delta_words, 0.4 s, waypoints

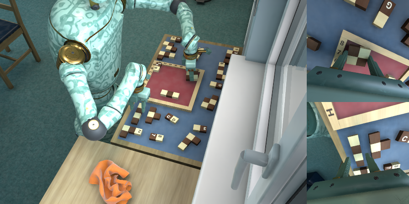R -129 1050 820, -5 99 -13, 95 0 -31, 45. L 142 1063 1039, 9 99 -4, -14 -2 -99, 59. Base. Camera 1100, -4 78 63, 100 5 0

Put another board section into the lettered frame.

R right 0 L up 17 near 1 cw 1 close 10 B500500500
